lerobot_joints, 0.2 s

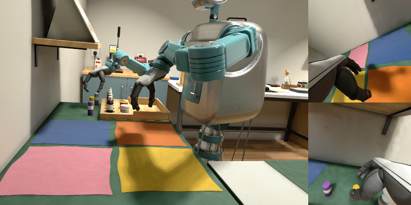R joints 43 38 -37 106 30 -68 73, 584 -180 905, 17 47 -87, 94 -34 0, 44, tips 15 18 124, 21 76 125, 4 77 125. L joints 79 45 -85 139 43 -115 119, 402 203 930, 0 0 -100, -82 -57 0, 60, tips 15 -10 124, 21 -85 125, 4 -84 125. Torso joints 287. Base. Camera 570 1006 1131, -24 -94 -22, -97 23 9
{"right_j1.pos": 43.1, "right_j2.pos": 37.5, "right_j3.pos": -37.5, "right_j4.pos": 105.8, "right_j5.pos": 30.4, "right_j6.pos": -67.8, "right_j7.pos": 72.5, "right_grip.pos": 46, "right_thumb_x.pos": 15.2, "right_thumb_y.pos": 17.5, "right_thumb_z.pos": 124.4, "right_index_x.pos": 21.2, "right_index_y.pos": 76.4, "right_index_z.pos": 125.3, "right_middle_x.pos": 4.1, "right_middle_y.pos": 76.6, "right_middle_z.pos": 125.0, "left_j1.pos": 78.9, "left_j2.pos": 45.2, "left_j3.pos": -85.0, "left_j4.pos": 138.9, "left_j5.pos": 42.5, "left_j6.pos": -115.3, "left_j7.pos": 118.8, "left_grip.pos": 62, "left_thumb_x.pos": 14.9, "left_thumb_y.pos": -9.7, "left_thumb_z.pos": 124.4, "left_index_x.pos": 20.9, "left_index_y.pos": -84.5, "left_index_z.pos": 125.3, "left_middle_x.pos": 4.3, "left_middle_y.pos": -84.3, "left_middle_z.pos": 125.3, "t1.pos": 287.5, "forward.pos": 0.0, "left.pos": 0.0, "turn_left.pos": 0.0}

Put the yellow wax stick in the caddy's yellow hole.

{"right_j1.pos": 41.1, "right_j2.pos": 36.5, "right_j3.pos": -38.1, "right_j4.pos": 102.3, "right_j5.pos": 28.4, "right_j6.pos": -63.4, "right_j7.pos": 71.6, "right_grip.pos": 46, "right_thumb_x.pos": 15.3, "right_thumb_y.pos": 17.4, "right_thumb_z.pos": 124.3, "right_index_x.pos": 21.2, "right_index_y.pos": 76.6, "right_index_z.pos": 125.2, "right_middle_x.pos": 4.3, "right_middle_y.pos": 76.9, "right_middle_z.pos": 125.1, "left_j1.pos": 78.9, "left_j2.pos": 45.2, "left_j3.pos": -85.0, "left_j4.pos": 138.8, "left_j5.pos": 42.5, "left_j6.pos": -115.2, "left_j7.pos": 118.8, "left_grip.pos": 62, "left_thumb_x.pos": 15.1, "left_thumb_y.pos": -9.7, "left_thumb_z.pos": 124.4, "left_index_x.pos": 20.9, "left_index_y.pos": -84.7, "left_index_z.pos": 125.3, "left_middle_x.pos": 4.3, "left_middle_y.pos": -84.1, "left_middle_z.pos": 125.3, "t1.pos": 287.6, "forward.pos": 0.0, "left.pos": 0.0, "turn_left.pos": 0.0}
